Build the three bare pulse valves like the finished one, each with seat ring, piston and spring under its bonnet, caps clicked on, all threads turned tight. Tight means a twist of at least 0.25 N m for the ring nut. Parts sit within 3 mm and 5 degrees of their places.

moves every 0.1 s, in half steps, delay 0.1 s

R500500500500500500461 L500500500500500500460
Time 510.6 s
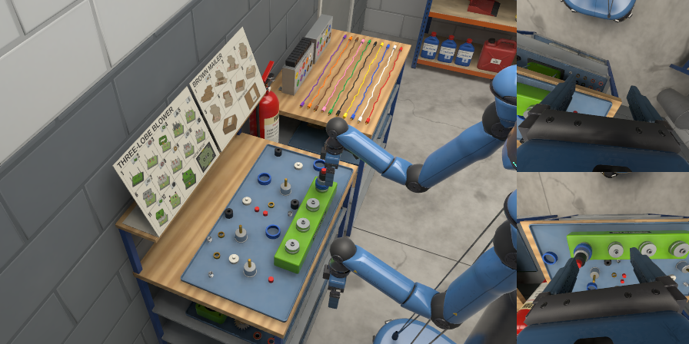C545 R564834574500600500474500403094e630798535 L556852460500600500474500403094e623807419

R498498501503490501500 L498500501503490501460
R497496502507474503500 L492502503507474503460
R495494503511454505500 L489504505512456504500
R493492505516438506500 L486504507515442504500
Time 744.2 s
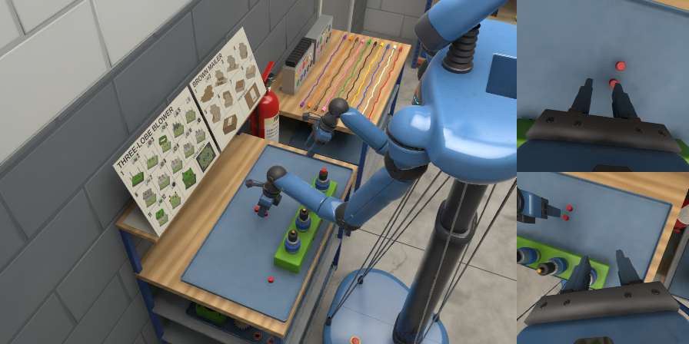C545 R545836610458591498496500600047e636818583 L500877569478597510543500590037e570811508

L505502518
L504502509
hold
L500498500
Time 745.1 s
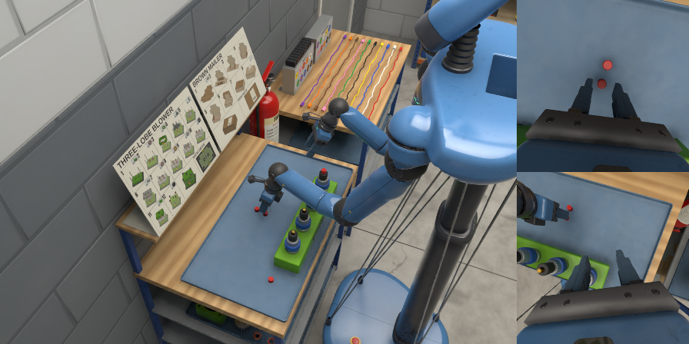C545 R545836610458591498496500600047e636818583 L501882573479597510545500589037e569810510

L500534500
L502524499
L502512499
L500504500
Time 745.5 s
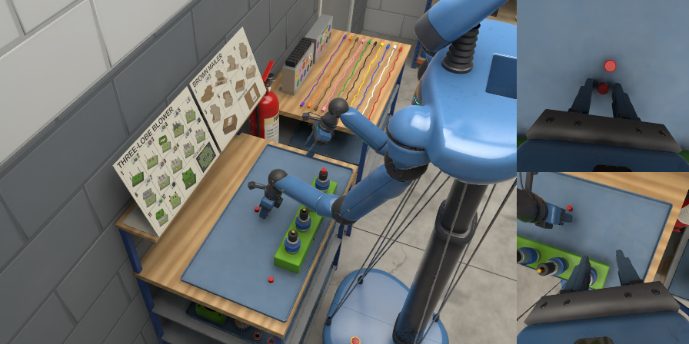C545 R545836610458591498496500600047e636818583 L501887573479597510545500589037e568809511

hold
hold
L500498500500500500463
hold
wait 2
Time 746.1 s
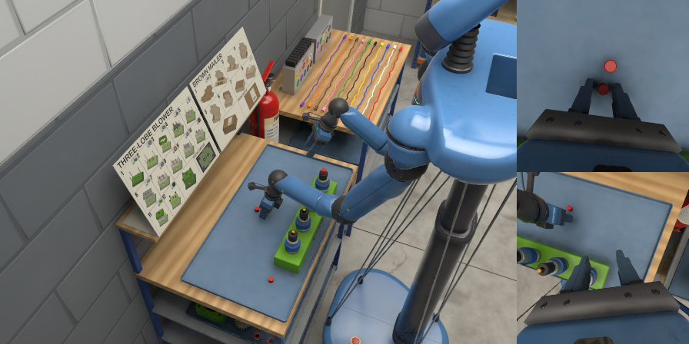C545 R545836610458591498496500600047e636818583 L501887573478597511545500589023e568809511

hold
hold
L500498500
L502482499
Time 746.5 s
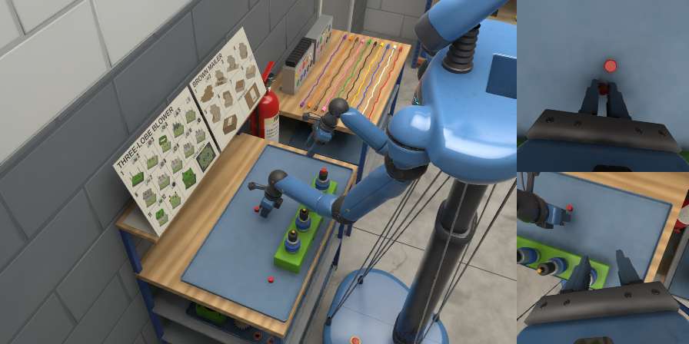C545 R545836610458591498496500600047e636818583 L501887573478597511545500589019e568809511

L507464495
L519452485
L529442475
L542432466
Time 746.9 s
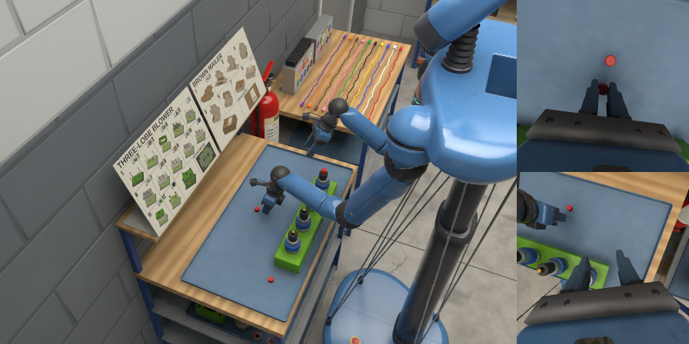C545 R545836610458591498496500600047e636818583 L506875569478597511545500589019e573812506

L551428457
L554428455
L554428455
L554428455
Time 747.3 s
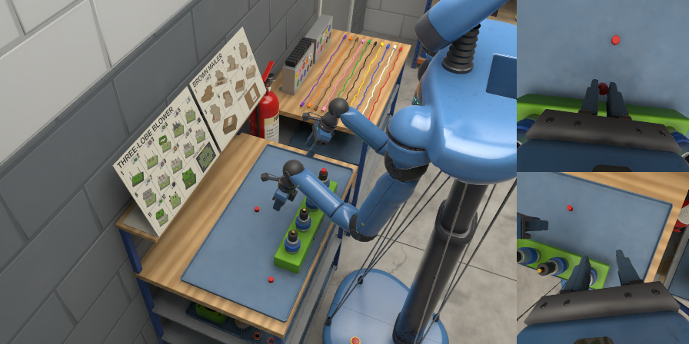C545 R545836610458591498496500600047e636818583 L516861560478597511545500589019e583816496

L554428455
L553430454
L555434452
L554446455
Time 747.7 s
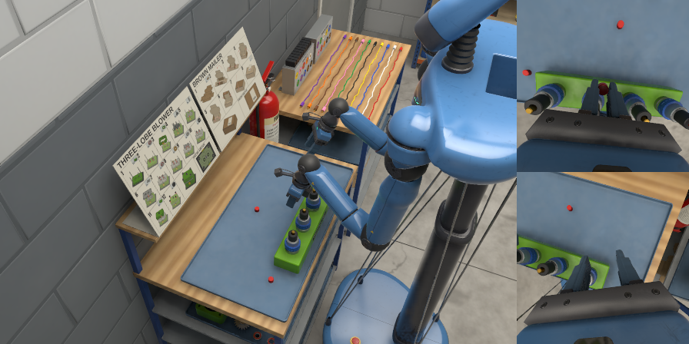C545 R545836610458591498496500600047e636818583 L529845550478597511545500589019e591817488

L547462463
L532490473
L519516485
L508520494
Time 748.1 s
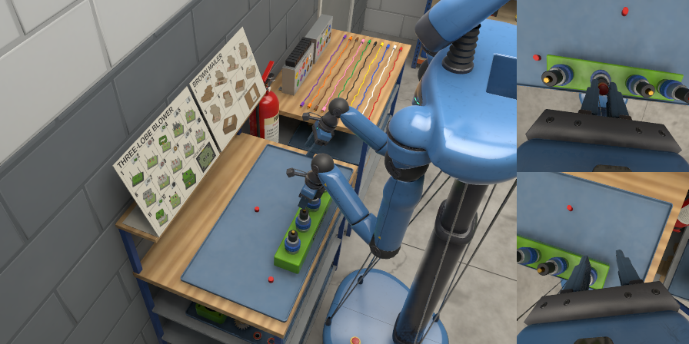C545 R545836610458591498496500600047e636818583 L536842544478597511545500589019e596818482

L502514499
hold
hold
hold
L502506499
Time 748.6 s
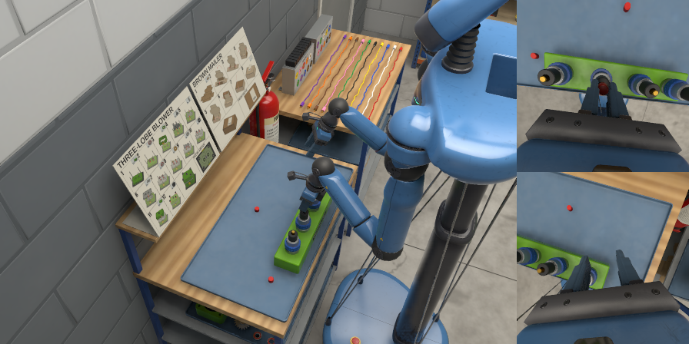C545 R545836610458591498496500600047e636818583 L537844544478597511545500589019e597818481

L502514499
L502514499
L502512499
L500510500
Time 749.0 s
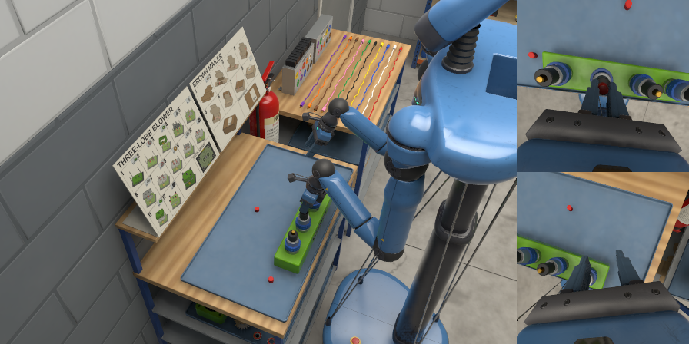C545 R545836610458591498496500600047e636818583 L537847544478597511545500589019e598817480

L500512500500502500500
L500510500
L500512500
L500516500
